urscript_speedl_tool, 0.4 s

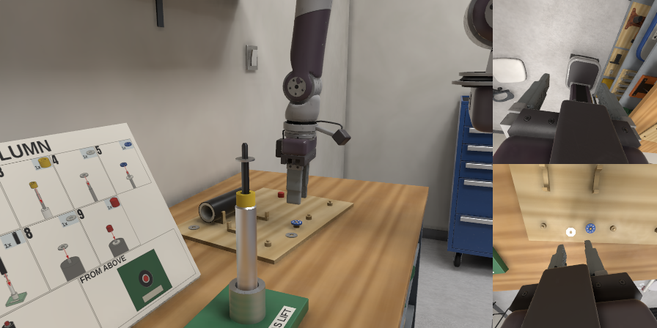R 101 259 840, -4 100 1, 38 0 93, 38. L 583 125 269, 0 100 0, -90 0 44, 94. Base. Camera 356, 0 22 98, 100 2 0

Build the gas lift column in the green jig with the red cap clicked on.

speedl(in_tool([0.019, 0.089, 0.053, -0.01, 0.04, 0.26]), a=5) # right
rq_move(152) # right
speedl(in_tool([-0.001, 0.000, 0.000, 0.00, 0.00, 0.00]), a=5) # left
rq_move(0) # left
set_base([0.000, 0.000, 0.000])
